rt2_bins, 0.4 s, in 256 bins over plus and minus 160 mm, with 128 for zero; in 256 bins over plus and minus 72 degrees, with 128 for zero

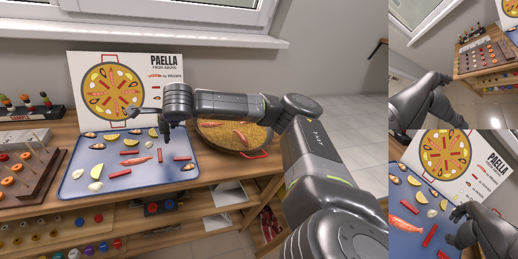R 508 -268 85, 0 0 -100, 93 -37 1, 33, tips 14 23 124, 23 71 126, 6 70 126, -10 40 66, -21 39 60. L 444 400 241, 0 0 -100, -100 0 0, 96, tips 15 12 123, 21 -106 124, 4 -106 125, -13 -107 122, -28 -104 102. Base. Head -39 34. Camera 141 -55 479, 55 -52 -65, -62 -78 10

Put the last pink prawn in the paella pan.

0 128 190 109 128 128 132 167 128 128 128 128 128 128 128 128 128 128 128 128 128 128 128 128 129 128 128 128 128 0 128 128 128 128 128 128 128 128 128 128 128 128 128 128 128 128 128 128 128 128
